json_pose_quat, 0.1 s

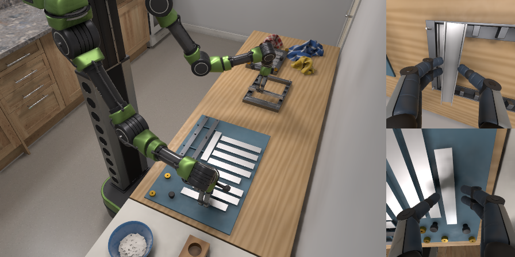R 634 -198 914, 0 0 -100, 17 -99 0, 39, tips 0 -29 145, 12 27 147, -12 27 147. L 497 560 930, 5 -26 -96, -11 96 -26, 26, tips 0 22 145, 12 -21 147, -12 -22 146. Base. Camera 956 -752 1904, -42 59 -69, 82 58 0
{"right": {"position": [0.634, -0.198, 0.914], "rotation": [0.002, -0.996, -0.084, 0.001], "gripper": 0.039, "thumb": [0.000, -0.029, 0.145], "index": [0.012, 0.027, 0.147], "middle": [-0.012, 0.027, 0.147]}, "left": {"position": [0.497, 0.560, 0.930], "rotation": [0.017, -0.057, 0.989, -0.132], "gripper": 0.026, "thumb": [0.000, 0.022, 0.145], "index": [0.012, -0.021, 0.147], "middle": [-0.012, -0.022, 0.146]}, "base": [0.000, 0.000, 0.000]}

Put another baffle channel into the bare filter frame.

{"right": {"position": [0.634, -0.197, 0.912], "rotation": [0.001, -0.997, -0.083, 0.000]}, "left": {"position": [0.495, 0.572, 0.913], "rotation": [0.011, -0.067, 0.992, -0.107], "gripper": 0.012, "thumb": [0.000, 0.006, 0.139], "index": [0.012, -0.008, 0.142], "middle": [-0.012, -0.009, 0.143]}}
